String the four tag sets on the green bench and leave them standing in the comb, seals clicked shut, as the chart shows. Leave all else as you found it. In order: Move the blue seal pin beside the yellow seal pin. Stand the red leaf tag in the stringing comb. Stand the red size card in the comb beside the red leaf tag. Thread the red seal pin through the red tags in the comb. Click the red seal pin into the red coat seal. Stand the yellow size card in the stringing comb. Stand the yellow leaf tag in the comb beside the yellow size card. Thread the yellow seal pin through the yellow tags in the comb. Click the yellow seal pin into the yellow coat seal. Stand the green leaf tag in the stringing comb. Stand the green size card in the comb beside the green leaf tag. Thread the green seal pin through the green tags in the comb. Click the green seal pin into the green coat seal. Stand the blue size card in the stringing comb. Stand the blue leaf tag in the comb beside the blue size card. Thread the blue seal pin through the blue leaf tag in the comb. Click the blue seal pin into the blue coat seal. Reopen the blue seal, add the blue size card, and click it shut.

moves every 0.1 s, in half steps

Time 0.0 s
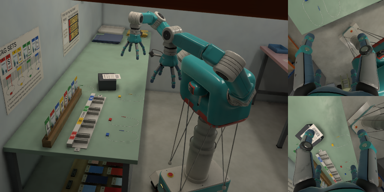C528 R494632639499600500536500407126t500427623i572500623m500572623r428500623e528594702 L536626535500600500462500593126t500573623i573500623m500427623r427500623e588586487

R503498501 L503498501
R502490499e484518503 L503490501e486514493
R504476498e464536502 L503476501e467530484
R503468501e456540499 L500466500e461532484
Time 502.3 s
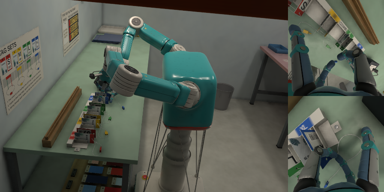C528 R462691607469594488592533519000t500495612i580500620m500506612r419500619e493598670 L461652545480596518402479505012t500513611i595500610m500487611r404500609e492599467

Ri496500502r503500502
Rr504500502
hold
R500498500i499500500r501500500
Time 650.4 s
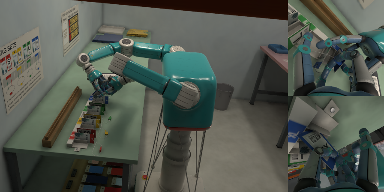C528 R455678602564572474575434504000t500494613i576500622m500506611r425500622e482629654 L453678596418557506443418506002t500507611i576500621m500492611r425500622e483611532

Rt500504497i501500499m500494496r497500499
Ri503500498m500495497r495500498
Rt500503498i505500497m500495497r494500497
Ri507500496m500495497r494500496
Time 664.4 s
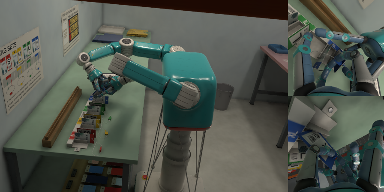C528 R455677603564572474575434504012t500487611i596500609m500513611r403500608e482628655 L453678596418557506443418506002t500508611i576500621m500492611r425500622e483611532

L503496497m500518484
hold
L500498496
hold
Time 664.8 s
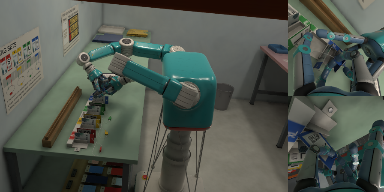C528 R455677603564572474575434504012t500487611i596500609m500513611r403500608e482628655 L453677595418557506443418506002t500508611i576500621m500492611r425500622e483611531

hold
hold
hold
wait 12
L501496497
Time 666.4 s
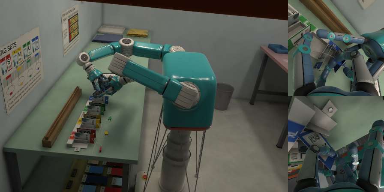C528 R455677603564572474575434504012t500487611i596500609m500513611r403500608e482628655 L453677595418557506443418506002t500508611i576500621m500492611r425500622e482611531

L503498497
hold
L504498498
L504498498
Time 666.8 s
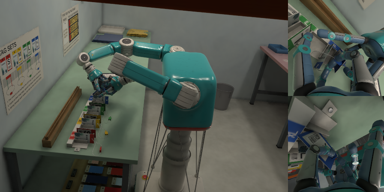C528 R455677603564572474575434504012t500487611i596500609m500513611r403500608e482628655 L453678595418557506443418506002t500508611i576500621m500492611r425500622e482611531

hold
hold
hold
hold
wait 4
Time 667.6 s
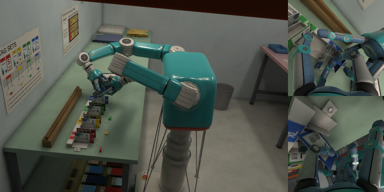C528 R455677603564572474575434504012t500487611i596500609m500513611r403500608e482628655 L453678595418557506443418505002t500508611i576500621m500492611r425500622e482611531

L504498498
L506498498
hold
L504496500
